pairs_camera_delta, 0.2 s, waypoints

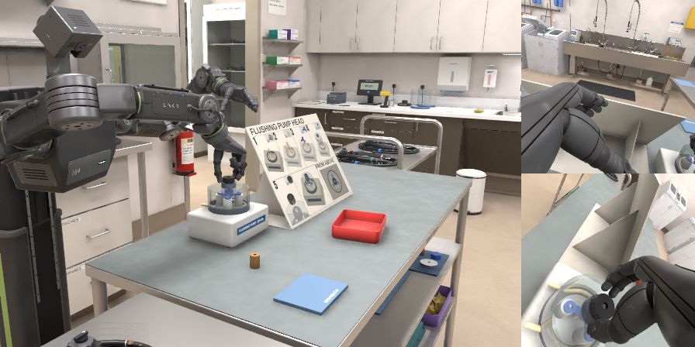R -81 8 1199, -2 98 21, 72 -14 69, 40, tips 13 12 104, 20 65 105, 5 66 106, -8 34 53, -18 33 49. L -69 -206 1462, 6 78 -62, -99 12 6, 81, tips 13 10 103, 18 -89 104, 3 -89 105, -11 -90 102, -24 -88 86. Base. Camera 1345, 1 -97 -24

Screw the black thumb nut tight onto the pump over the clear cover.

R: position x=+2 y=+1 z=-1 rotation rx=+1.3 ry=-34.5 rz=-8.3 grip=-6 thumb thumb_x=+0 thumb_y=+5 thumb_z=+0 index index_x=+0 index_y=-5 index_z=+0 middle middle_x=+0 middle_y=-6 middle_z=-1 ring ring_x=+0 ring_y=+0 ring_z=+3 little little_x=+0 little_y=+0 little_z=+0 | L: position x=+0 y=+0 z=+0 rotation rx=+0.1 ry=+0.0 rz=+0.1 | base forward=+0 left=+0 turn_left=+0.0
